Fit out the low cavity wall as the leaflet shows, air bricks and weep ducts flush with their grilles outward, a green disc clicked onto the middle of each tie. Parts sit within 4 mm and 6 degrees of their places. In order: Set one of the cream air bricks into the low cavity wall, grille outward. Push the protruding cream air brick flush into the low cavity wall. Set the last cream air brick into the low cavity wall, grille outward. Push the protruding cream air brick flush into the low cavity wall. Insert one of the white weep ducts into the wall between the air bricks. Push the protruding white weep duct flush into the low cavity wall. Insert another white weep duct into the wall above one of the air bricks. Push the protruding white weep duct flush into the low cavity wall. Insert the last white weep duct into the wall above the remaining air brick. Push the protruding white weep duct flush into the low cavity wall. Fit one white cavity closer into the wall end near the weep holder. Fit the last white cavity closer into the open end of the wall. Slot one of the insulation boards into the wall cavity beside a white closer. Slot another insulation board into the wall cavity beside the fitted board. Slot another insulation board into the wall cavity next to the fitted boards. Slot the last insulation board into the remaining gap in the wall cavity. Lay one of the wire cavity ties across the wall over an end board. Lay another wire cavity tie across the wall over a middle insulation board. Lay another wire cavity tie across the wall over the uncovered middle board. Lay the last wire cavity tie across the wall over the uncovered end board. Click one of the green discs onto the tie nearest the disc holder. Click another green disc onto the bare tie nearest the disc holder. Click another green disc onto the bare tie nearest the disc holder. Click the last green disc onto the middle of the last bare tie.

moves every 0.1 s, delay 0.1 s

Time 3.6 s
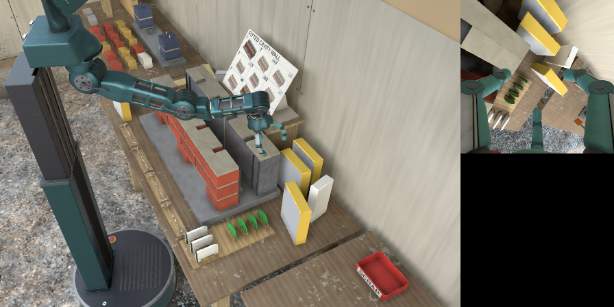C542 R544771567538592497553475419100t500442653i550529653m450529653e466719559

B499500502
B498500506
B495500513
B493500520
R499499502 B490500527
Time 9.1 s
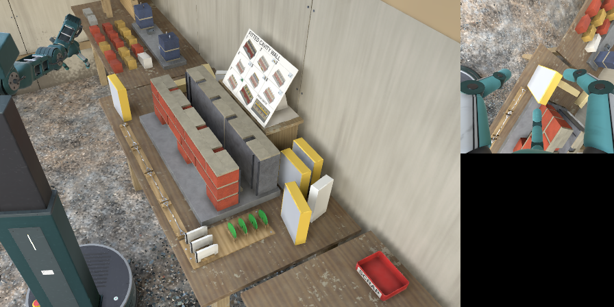C542 R319771718506592538584475549100t500442653i550529653m450529653e321720636

B570498456
B572498454
B574498453
B575498450
B576497449
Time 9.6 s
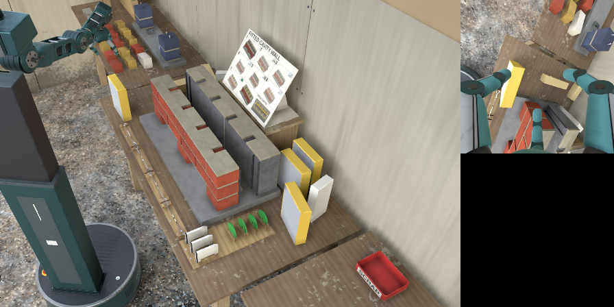C542 R354771755513592537591475532100t500442653i550529653m450529653e342719677

B576497448
B576497449
R501500499 B575497450
B573497449
B570497452
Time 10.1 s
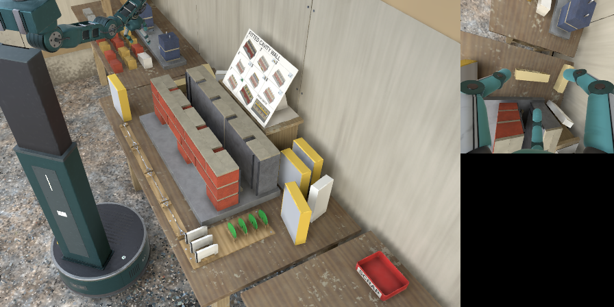C542 R394771783519592533596475515100t500442653i550529653m450529653e368720709

B568497454
B565497456
B561498459
B557498463
B552498465
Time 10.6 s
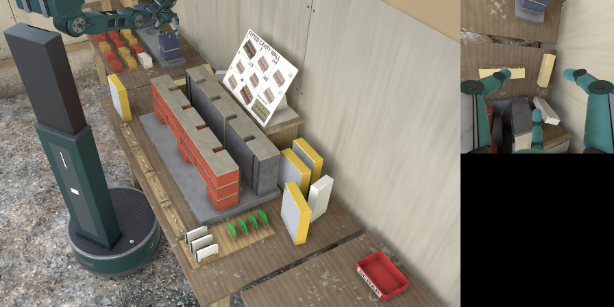C542 R431771801524592530597475500100t500442653i550529653m450529653e394720731

B547498468
B542499473
B536499477
B529499480
R498499499 B523499484
